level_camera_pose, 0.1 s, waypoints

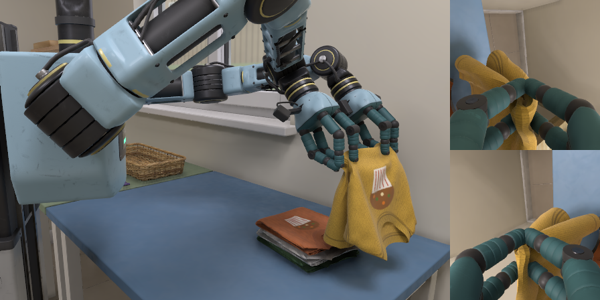R 210 148 627, 42 77 -48, -44 64 63, 0, tips 18 -5 131, 19 5 132, -19 8 130, -19 -10 130. L 320 145 706, 42 77 -49, 44 -64 -63, 0, tips 19 5 131, 19 -4 132, -19 -10 130, -19 9 130. Base. Camera 392, 0 21 98, 100 -1 0
R553537407542577452456564563000t500500500i500500500m500500500r500500500 L580536426542577451544436437000t500500500i500500500m500500500r500500500 B500500500

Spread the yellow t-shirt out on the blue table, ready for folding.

R552540407542577452456564563000t500523486i500465474m500471481r500530481 L580540426542576451543436437000t500477486i500534475m500529482r500470481
